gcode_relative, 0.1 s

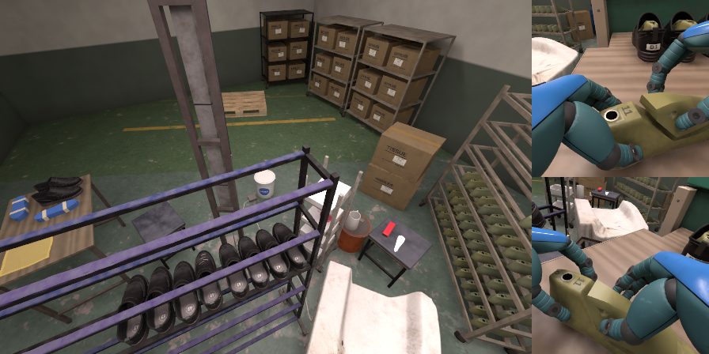R 543 184 69, -15 47 -87, 95 30 0, 35, tips 15 22 124, 24 70 125, 5 76 125. L 529 246 46, 15 -59 -79, -97 -24 0, 45, tips 15 -18 124, 22 -77 125, 4 -79 125. Base. Camera 888 772 1352, 12 72 -68, 98 -18 -2

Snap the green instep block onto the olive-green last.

T1 G91 G1 X-0.2 Y-0.4 Z2.6 A0.1 B0.0 C-0.5 S20.4
T2 G91 G1 X0.0 Y0.0 Z0.0 A0.0 B0.0 C0.0 S29.6
